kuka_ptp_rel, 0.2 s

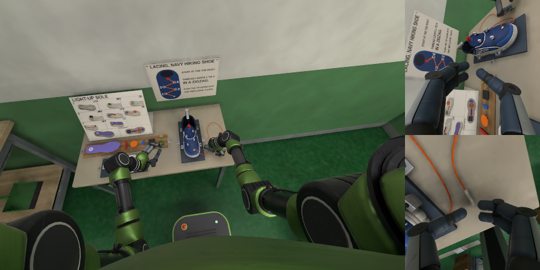R joints -2 9 63 42 -57 99, 519 -144 22, 0 0 -100, -45 -89 0, 18, tips 0 -18 129, 12 17 131, -12 17 131. L joints 14 -12 105 28 -88 -41, 500 167 212, 70 -57 -42, -52 0 -86, 12, tips 0 15 145, 12 -14 147, -12 -14 147. Torso joints 834. Base. Head -8 60. Camera 99 -9 1003, 49 -7 -87, -14 -99 0

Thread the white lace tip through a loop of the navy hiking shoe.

R: PTP_REL {A1 0.12, A2 0.33, A3 -0.92, A4 0.27, A5 0.35, A6 -0.57}
R: GRIP(18.1)
L: GRIP(12.7)
